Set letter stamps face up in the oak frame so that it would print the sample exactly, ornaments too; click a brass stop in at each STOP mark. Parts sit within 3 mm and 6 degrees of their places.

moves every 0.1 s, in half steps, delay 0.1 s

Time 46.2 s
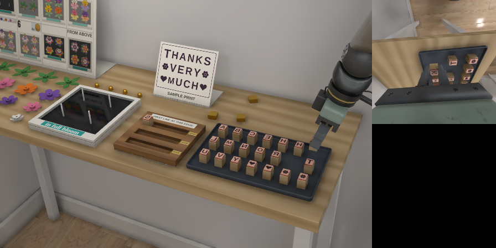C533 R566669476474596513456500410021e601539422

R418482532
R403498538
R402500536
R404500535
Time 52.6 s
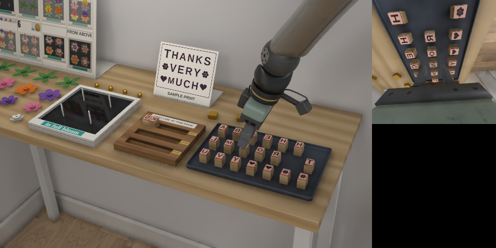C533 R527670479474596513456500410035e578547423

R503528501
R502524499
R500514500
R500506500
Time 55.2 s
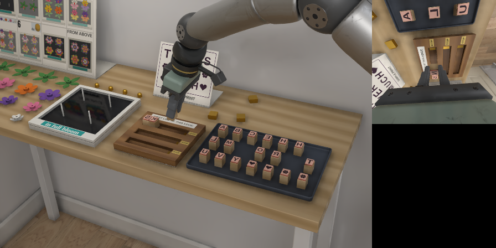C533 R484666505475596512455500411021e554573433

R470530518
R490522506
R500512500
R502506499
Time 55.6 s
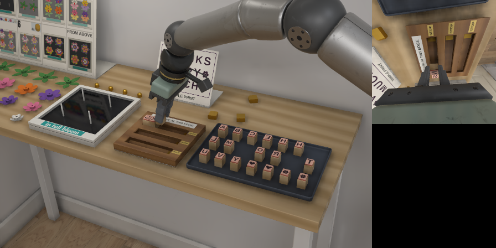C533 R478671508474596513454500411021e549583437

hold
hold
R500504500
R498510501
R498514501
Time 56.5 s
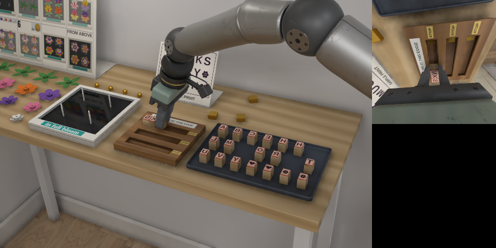C533 R478675508474596513454500411021e549584438

R498502501
R499502503
hold
hold
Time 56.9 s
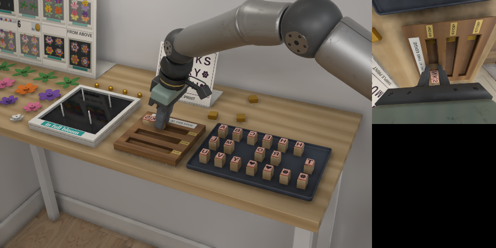C533 R478676508474596513454500411021e548585438

R500500500503500501514
hold
R500500500500500500500
hold
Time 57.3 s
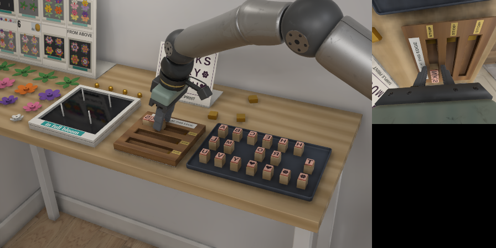C533 R478676508474595514454500411035e549585438

hold
hold
R500488500
R504472499
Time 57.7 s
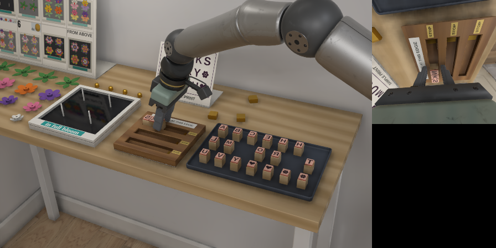C533 R478675508474596513454500411035e549585438

R524456495
R548452490
R577466483e538428477
R596490478499498498500
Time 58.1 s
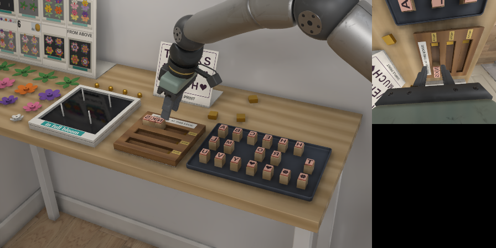C533 R485666507473595514454500411035e553576435

R605500477
R603500477500498500500
R589506481
R573512483
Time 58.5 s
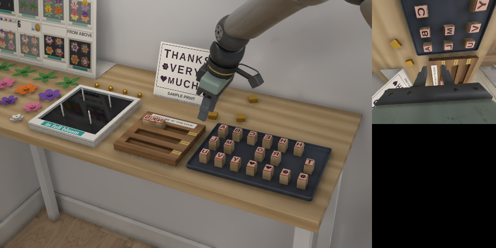C533 R505666502473595514455500410035e564561432

R545518489
R520518496
R504514500
hold
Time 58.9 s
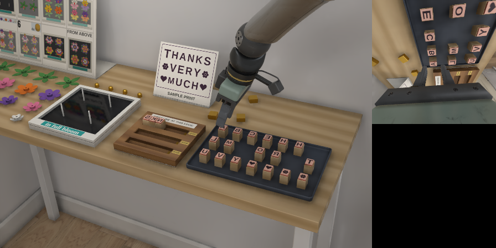C533 R516669500473595514456500410035e570557432

hold
hold
R500508500
R500518500
R502526499
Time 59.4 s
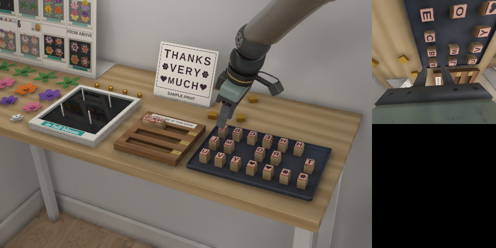C533 R516670500474596513456500410035e570558433

R503528501
R501522502
R498514501500498500500
R500506500
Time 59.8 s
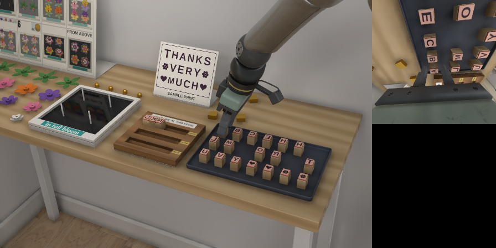C533 R517676500474596513456500410035e569560435

hold
R500500500
R500500500500500500465
hold
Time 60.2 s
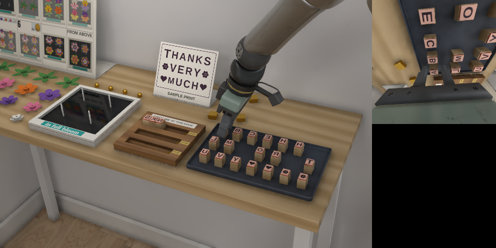C533 R517677500474596513456500410035e569561436

hold
hold
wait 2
R500488500
R498472501
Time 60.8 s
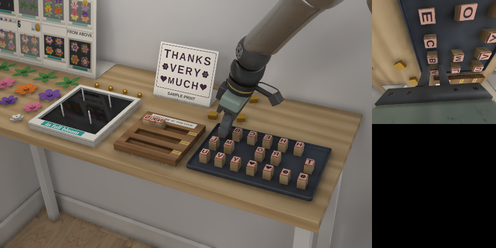C533 R517677500474596513456500410021e569561436

R486450501
R465440505
R435458510499502498500
R407486515
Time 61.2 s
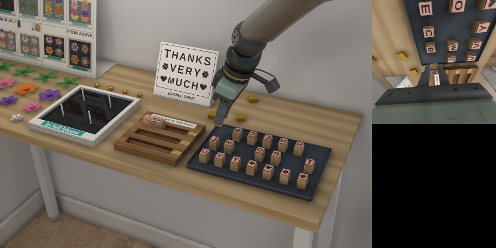C533 R513667501474596513456500410021e569558432

R393500518500502500500e438558505
R398502518e440562506
R413514514501502502500
R436528512
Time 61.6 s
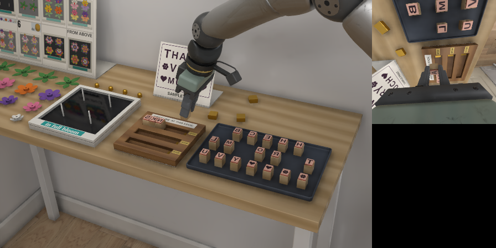C533 R491665504475596513455500411021e556570433

R466530507
R488524502
R498512501
R500504500
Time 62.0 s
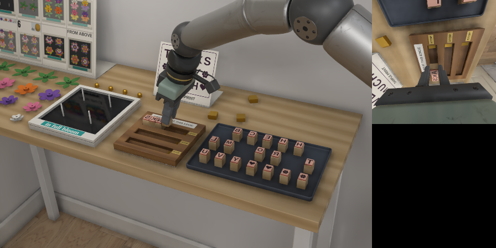C533 R482671506474596513454500411021e551578435

hold
hold
R500506500
R502510499
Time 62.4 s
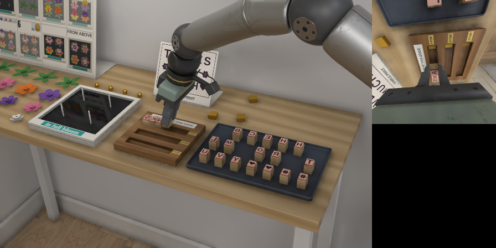C533 R482672506474596513454500411021e551578435

R500514500
R500514500
R500512500
R498506501
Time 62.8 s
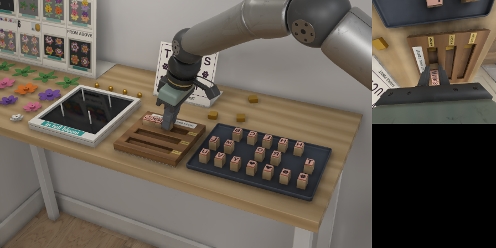C533 R482674506474596513454500411021e550580436

R496504501
hold
R498500501
hold
hold
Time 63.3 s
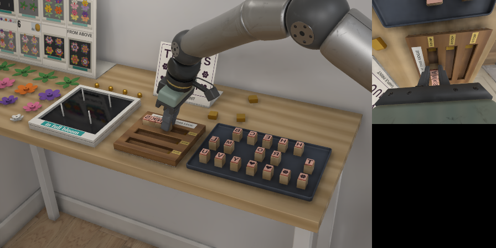C533 R482675506474596513454500411021e550581436

hold
R500500500500500500514
hold
hold
hold
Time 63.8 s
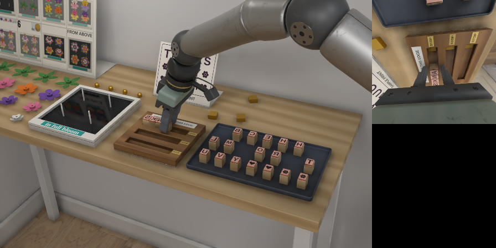C533 R482675506474596513454500411035e550581436

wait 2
R500488500
R504474499
R521458494
R544452485
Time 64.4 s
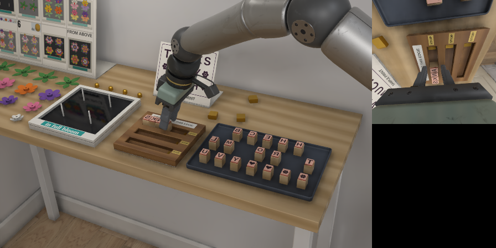C533 R482673506474596513454500411035e551579435

R570466477
R589490470
R598500466
R599500468500498500500
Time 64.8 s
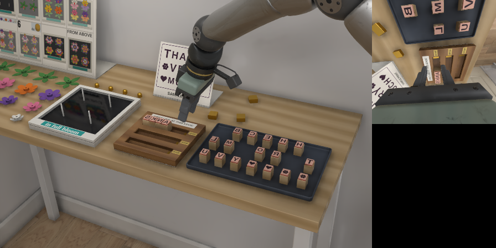C533 R496666501474596513454500411035e560565431

R598500466
R599500468
R599500468e553458482
R599500468
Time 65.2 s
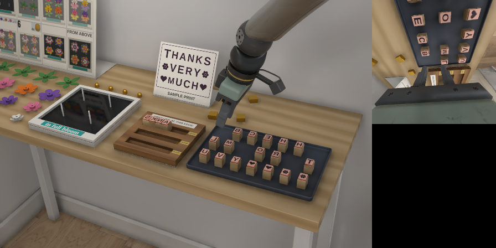C533 R519666494473595513455500411035e573552428

R597500467499498498500
R595502468
R583508472
R567512478
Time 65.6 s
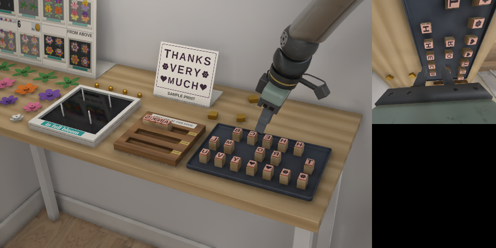C533 R540666487473595513456500410035e586544424

R540516487
R517518493
R506514498
hold
